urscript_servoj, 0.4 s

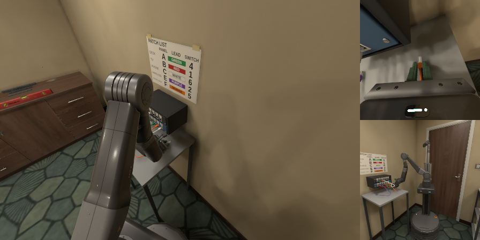R joints 81 57 108 -154 33 12, 153 -554 21, -12 -72 -69, -88 40 -26, 13. Torso joints 520. Base. Head -67 42. Camera -139 -80 718, 29 -69 -67, -92 -38 0
servoj([1.4149, 0.9893, 1.8846, -2.6943, 0.5692, 0.2077])
rq_move(225)
set_torso([0.520])
set_base([0.000, 0.000, 0.0000])
set_head([-1.1772, 0.7319])

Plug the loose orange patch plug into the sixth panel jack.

servoj([1.3121, 1.0011, 1.8658, -2.2945, 0.5790, -0.2007])
rq_move(227)
